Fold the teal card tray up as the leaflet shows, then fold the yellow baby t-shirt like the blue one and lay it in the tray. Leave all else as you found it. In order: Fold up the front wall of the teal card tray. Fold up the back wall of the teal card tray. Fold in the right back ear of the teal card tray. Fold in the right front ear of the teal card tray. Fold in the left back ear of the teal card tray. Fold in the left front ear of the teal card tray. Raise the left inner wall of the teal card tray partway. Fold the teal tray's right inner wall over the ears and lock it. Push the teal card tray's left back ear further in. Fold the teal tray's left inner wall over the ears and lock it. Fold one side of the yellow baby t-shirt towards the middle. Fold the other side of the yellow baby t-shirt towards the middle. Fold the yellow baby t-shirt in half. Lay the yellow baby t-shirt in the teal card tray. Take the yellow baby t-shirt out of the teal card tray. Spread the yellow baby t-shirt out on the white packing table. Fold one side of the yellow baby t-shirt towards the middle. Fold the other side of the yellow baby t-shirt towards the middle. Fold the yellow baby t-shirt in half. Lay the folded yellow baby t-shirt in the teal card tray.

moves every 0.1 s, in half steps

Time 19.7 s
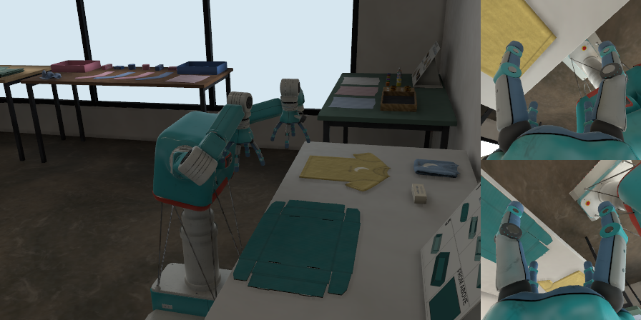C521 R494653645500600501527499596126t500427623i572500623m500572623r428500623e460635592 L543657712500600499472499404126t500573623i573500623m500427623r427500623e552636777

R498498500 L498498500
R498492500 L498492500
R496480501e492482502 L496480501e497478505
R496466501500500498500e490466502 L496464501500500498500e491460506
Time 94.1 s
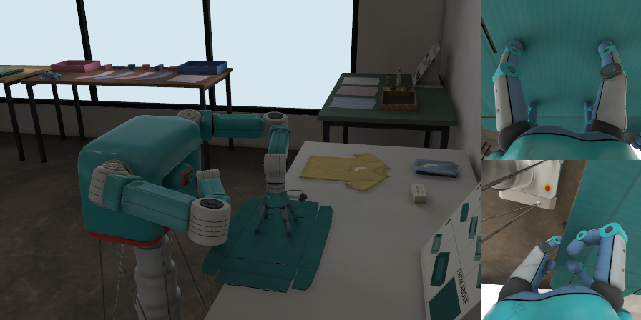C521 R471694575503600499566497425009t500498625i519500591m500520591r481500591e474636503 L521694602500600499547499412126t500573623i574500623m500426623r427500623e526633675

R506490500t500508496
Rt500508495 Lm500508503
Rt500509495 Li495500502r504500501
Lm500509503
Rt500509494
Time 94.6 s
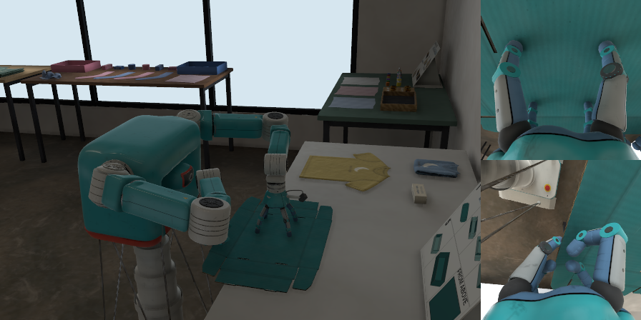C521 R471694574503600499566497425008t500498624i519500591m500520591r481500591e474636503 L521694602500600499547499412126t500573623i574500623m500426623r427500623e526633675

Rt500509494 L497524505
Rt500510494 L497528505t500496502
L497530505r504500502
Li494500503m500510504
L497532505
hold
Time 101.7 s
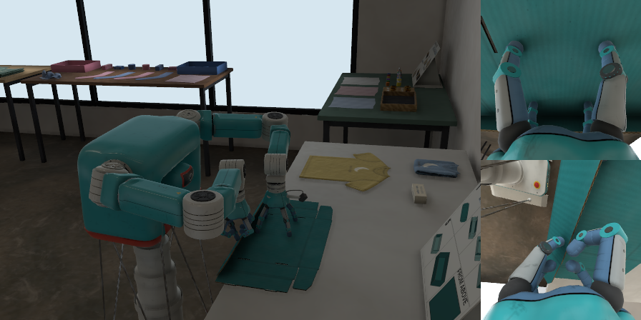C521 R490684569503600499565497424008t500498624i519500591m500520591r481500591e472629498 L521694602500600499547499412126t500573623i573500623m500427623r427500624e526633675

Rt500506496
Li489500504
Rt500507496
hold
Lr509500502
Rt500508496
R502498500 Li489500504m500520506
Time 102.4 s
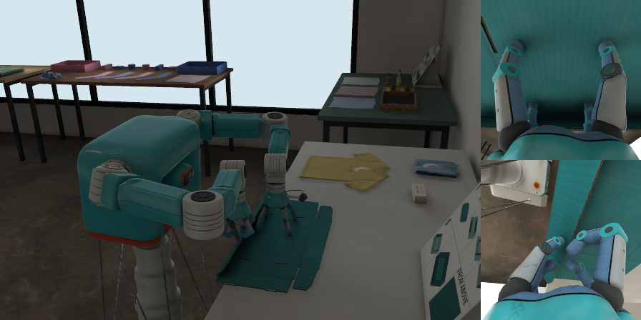C521 R490685569503600499565497424007t500499624i519500591m500520591r481500591e472629498 L521694602500600499547499412126t500573623i573500623m500427623r427500623e526633675

R498496500
R490492502t500507496
R483488504t500506496 Lt500494502i489500504
R477490508
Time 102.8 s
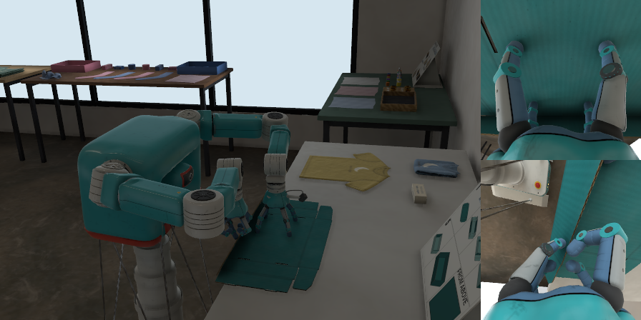C521 R487683569503600499565497424004t500502623i519500591m500520591r481500591e472629499 L521694602501600499547499412126t500573623i573500623m500427623r427500623e526633674

R475492508t500504497
R473496509 Lr509500504
R473498509t500502498
R477500508t500501499
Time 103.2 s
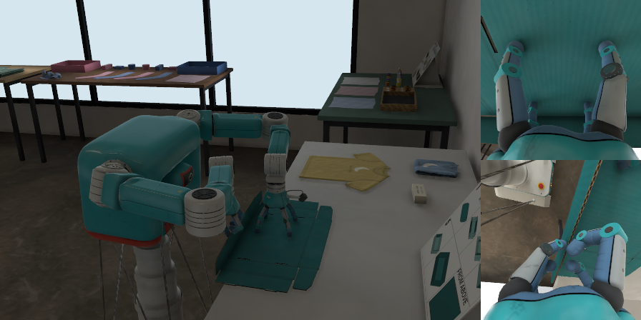C521 R481683571504600499565497424002t500504621i519500591m500520591r481500591e473628500 L521694602500600499547499412126t500573623i573500623m500427623r427500623e526633674

R485500506t500499500 Lt500494503
R493498504
hold
Lt500494502
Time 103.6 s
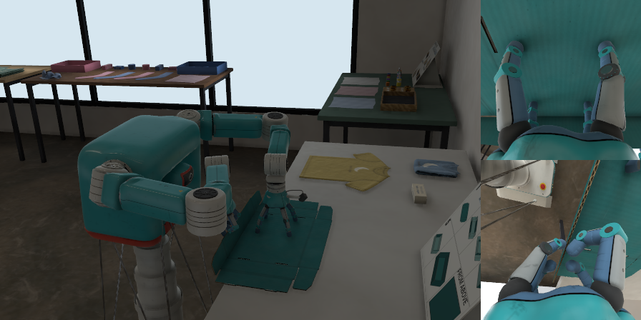C521 R479683572504600499565497424004t500502621i519500591m500520591r481500591e473628500 L521694602500600499547499412126t500573624i573500623m500427623r427500623e526633675

R502500500t500500501
Rt500499501 L497532503r508500503
R500500500t500499501 L497522503
R498502500t500498501 L497510505t500495502
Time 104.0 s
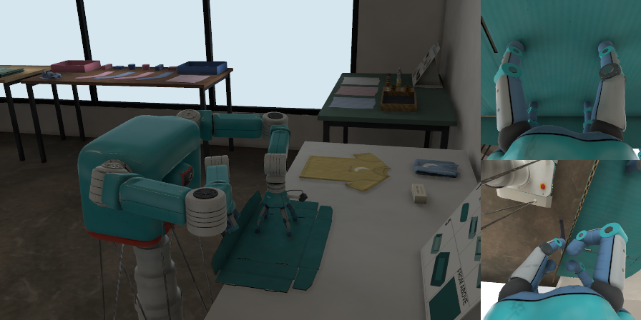C521 R479683572503600499565497424005t500501622i519500591m500520591r481500591e473628500 L521694602500600499547499412126t500573623i573500623m500428623r428500624e526632675

R496502501 L506504500m500519505
R495502503 L516504496r507500502
R495502503 L523508492m500514503
R496502501 L523514492t500499500i496500501m500510502r502500500
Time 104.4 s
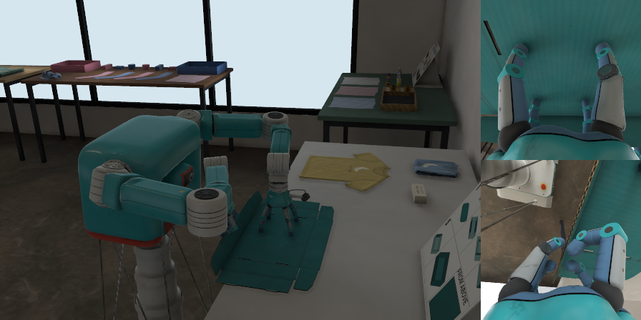C521 R478683573503600499565497424006t500500623i519500591m500520591r481500591e473629501 L524693602500600500546500411121t500570625i567500625m500435626r433500625e526632674

L517516496i497500501m500508502
R498500500 Lt500501499i498500500m500507501r499500499
Li499500500m500505501
Lt500502499i501500500m500504501r498500500
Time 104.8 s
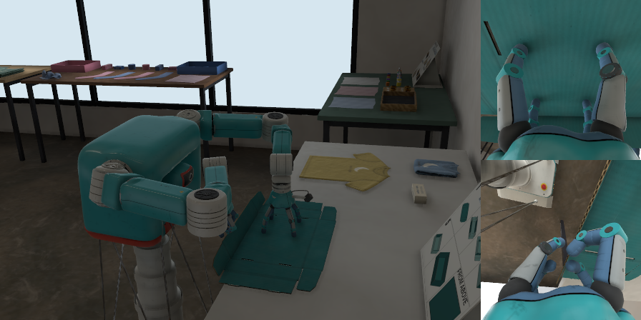C521 R477684573503600499565497424006t500500623i519500591m500520591r481500591e473629501 L525693601500600500547500412123t500570624i568500625m500434625r431500624e526632673

Lt500503499m500503501r497500500
Li502500500m500501501
Li503500499m500500501r497500499
Lm500499500
R500498502 Li504500499m500499500r497500499
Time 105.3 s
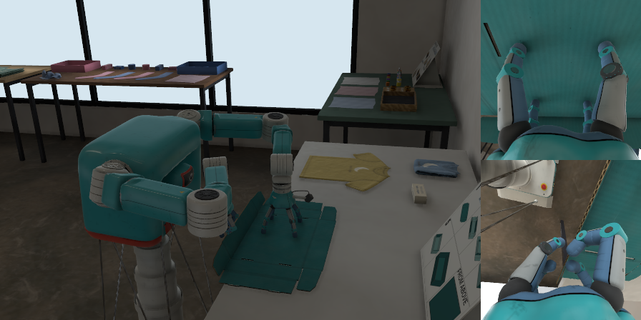C521 R477684573503600499565497424006t500500623i519500591m500520591r481500591e473629501 L526694601500600500547500412126t500572623i569500625m500432625r429500624e526632673

Li504500498m500498499r497500498
Lt500499500i504500498m500498499
R500498500 Li504500498m500497499
L501514506i504500498m500497499
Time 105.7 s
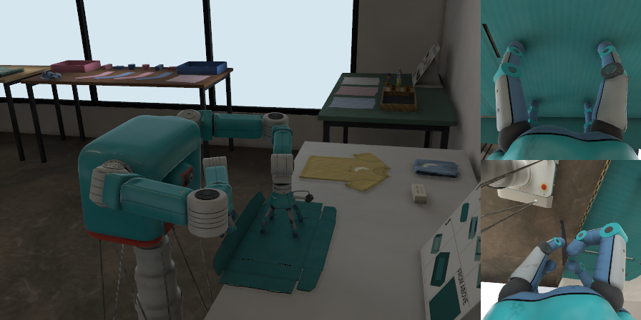C521 R477684573503600499565497424006t500500623i519500591m500520591r481500591e474629501 L526694600500600500546500411126t500572623i573500623m500430624r426500622e526632673

L500520506m500497499r499500500
L500524506m500497499r500500501
L500528506t500499501m500496499r501500501
L500530506r502500501
L500532508t500499501
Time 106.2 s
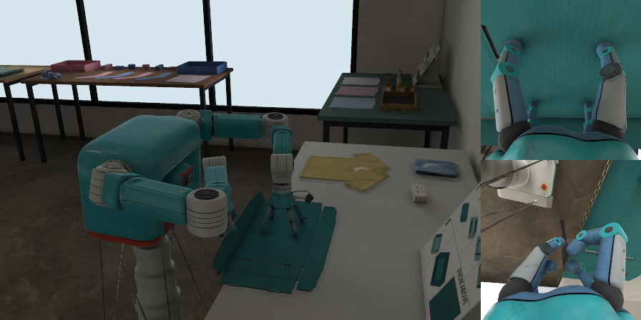C521 R477684573504600499565497424006t500500623i519500591m500520591r481500591e473629501 L526694600500600499546499411126t500571624i575500622m500428624r426500623e526633673

Li499500501m500497499
L498534509i498500501
Lr502500500
L498532509i498500501
Lt500501500i498500501m500497499r502500501
Lm500497498r502500501
Li497500501
hold
L498532509t500501499m500498499
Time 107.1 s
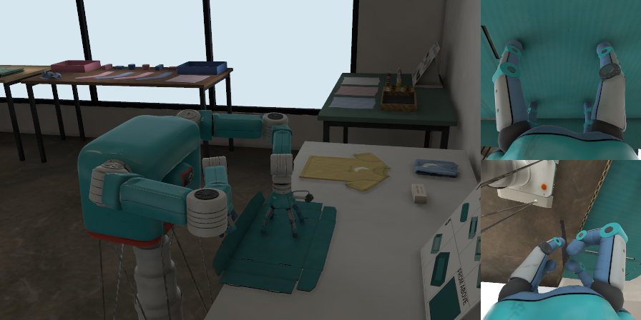C521 R477684573503600499565497424006t500500623i519500591m500520591r481500591e473629501 L526694600501600498546498411126t500571624i574500622m500426622r427500623e526633673

Li497500502
Lt500502499i496500502m500499500
hold
Lt500501500
R506498499 Li495500502m500500501
R514498497
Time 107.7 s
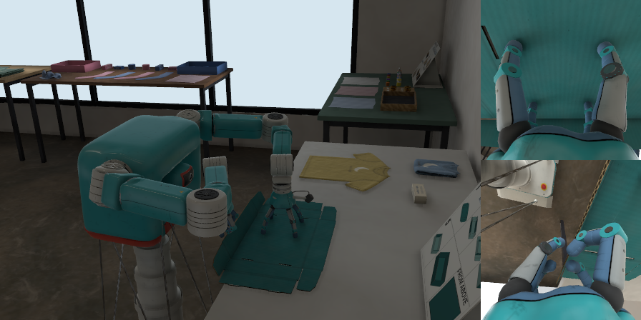C521 R478684573504600499565497424006t500500623i519500591m500520591r481500591e473629501 L526694600501600499546498411126t500571623i574500623m500426622r427500623e526633673

R523496492
R529494491 Lt500500501i495500502r503500502
R531494490 Lm500501501
R532498490 Li494500502
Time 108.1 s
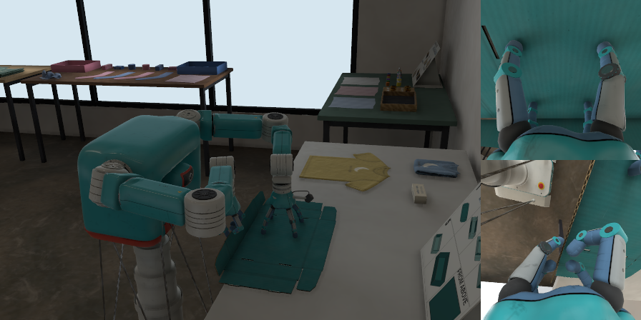C521 R482683571503600499565497424008t500499624i519500591m500520591r481500591e473629500 L526694600501600498546498411126t500571624i574500623m500426623r427500623e526633673

R532502490t500502499
R532506490
R529510491 Lt500501500
R525512492t500503499 Lt500501499i494500502m500502501
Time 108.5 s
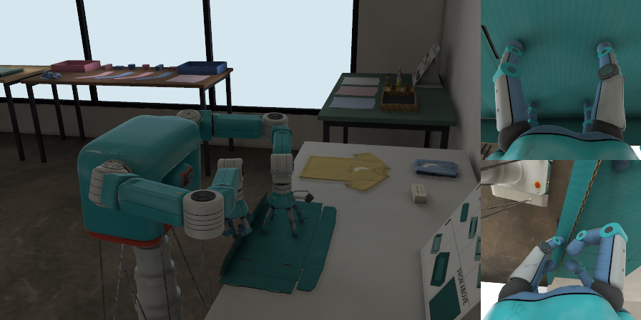C521 R488684569503600499565497424008t500498624i519500591m500520591r481500591e472629499 L526694600501600498546498411126t500572624i573500623m500426623r427500623e526633673

R523514492
R519516493t500503499 Lt500501499r504500500
R517516494t500503498
R513516495 Lt500501500i493500503
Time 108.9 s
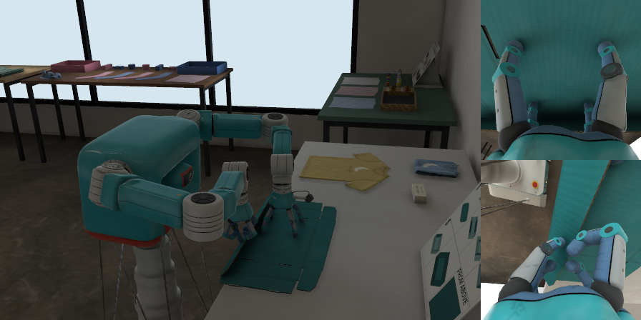C521 R492686568503600499565497424006t500500623i519500591m500520591r481500591e472630498 L526694600500600499546499411126t500572623i573500623m500426623r427500623e526633673

R509514496
Lt500501500m500503501
Lr503500502
L500532506
hold
Lm500503501
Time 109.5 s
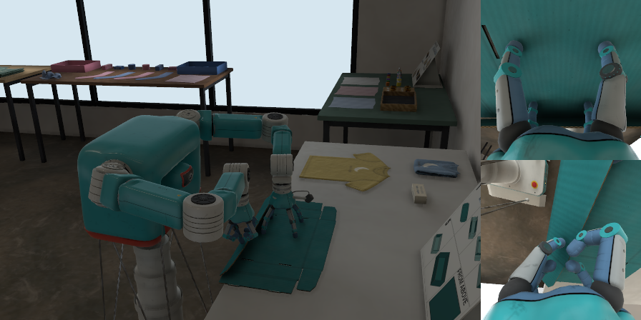C521 R493687568504600499565497424006t500500623i519500591m500520591r481500591e472631498 L526694600501600499546499411126t500572623i573500623m500427623r427500623e525633673

hold
R503504497 Li492500503
R498498499e500492500
R492490502t500502500 Lt500502499
R483484506t500502500
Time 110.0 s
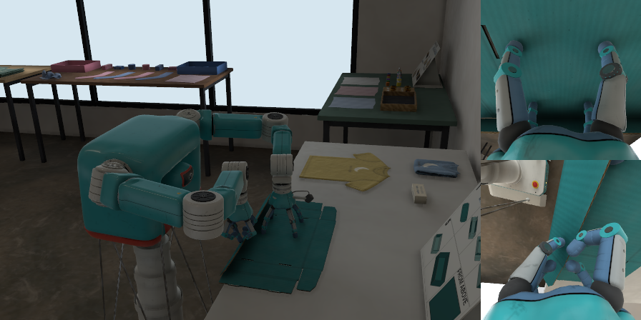C521 R491685568503600499565497424006t500500624i519500591m500520591r481500591e472629498 L526694600501600499546499411126t500573623i573500623m500426623r427500623e525633673

R473482509 Lm500504502
R468482512t500502499
R466486513t500501499
R464492513 Lt500501500
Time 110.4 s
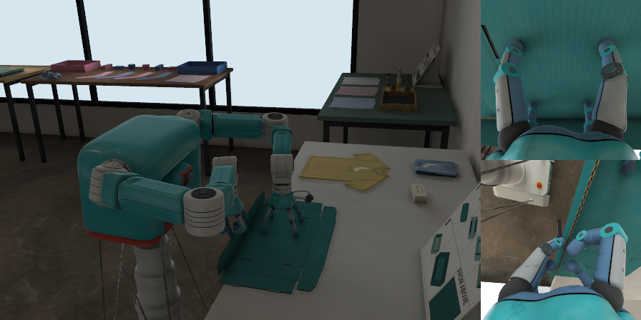C521 R484682570504600499565497424006t500500624i519500591m500520591r481500591e472628499 L526694600500600499546499411126t500573623i573500623m500427623r427500623e525633673

R466496513t500501499 Li491500503r503500502
R474496511 Lt500500501m500505502
R483498506t500499500
hold
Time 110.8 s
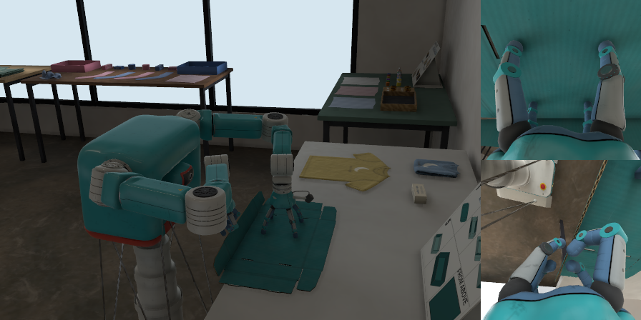C521 R478682572504600499565497424006t500501623i519500591m500520591r481500591e473628501 L526694600500600499546499411126t500573624i573500623m500427623r427500623e525633673

hold
Lt500500499r504500501
hold
L500528506
L500520506m500506502
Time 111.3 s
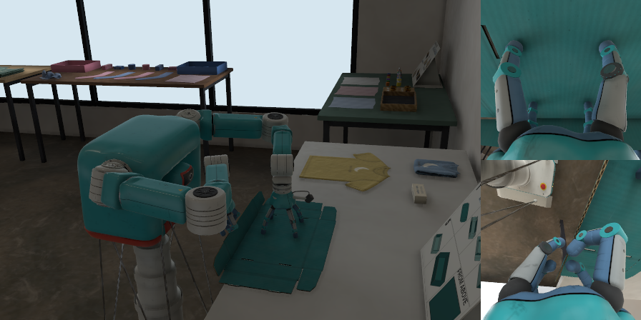C521 R478682572503600499565497424006t500500623i519500591m500520591r481500591e473628501 L526694600500600499546499411126t500574623i573500623m500427623r427500623e525633673

L500514506t500499500i490500503
L500510506
L498508507
L494506508t500499501
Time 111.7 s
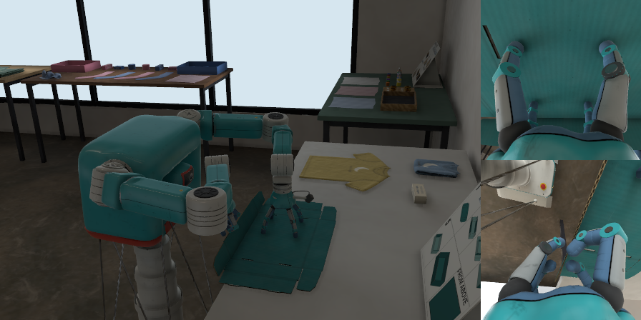C521 R479682572503600499565497424006t500500623i519500591m500520591r481500591e473628501 L526694601500600499546499411126t500573622i572500623m500428623r427500623e526632673

L490506509
L485506508i493500503r504500502
L484506508t500498501m500502501
L483506506i495500502m500501501r502500501
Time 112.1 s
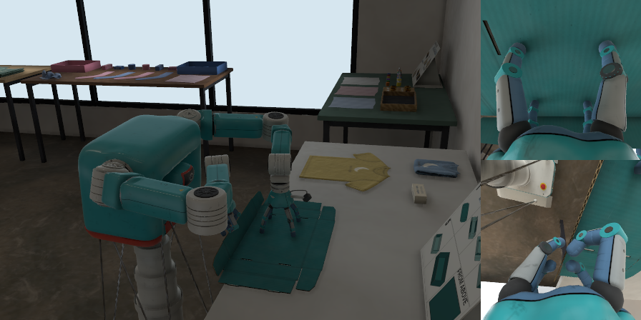C521 R479682572503600499565497424006t500500623i519500591m500520591r481500591e473628501 L524694602501600500546499411126t500573623i570500624m500430624r429500624e526632674

L485506506i496500501m500499500
L487506505i497500501r501500500
L489506505m500498499r499500500
Li498500501
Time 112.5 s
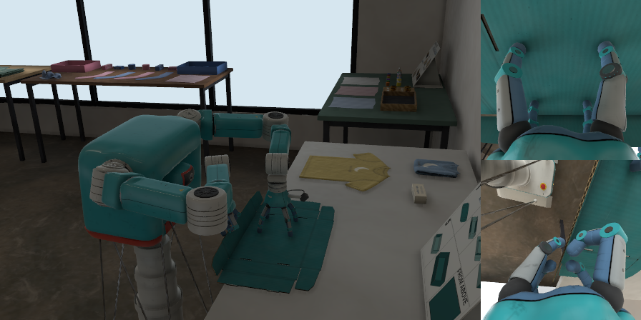C521 R479682572503600499565497424006t500500623i519500591m500520591r481500591e473628501 L522694602500600499546499411126t500572623i570500624m500429624r430500624e526632675

Lt500501500i498500501m500498499r498500499
Lt500501500i499500501
Lt500500499r498500499
Lt500499500i500500501m500498500r497500499
Li499500500r497500499
L499502502i500500499
R499498502 L500496502r497500498
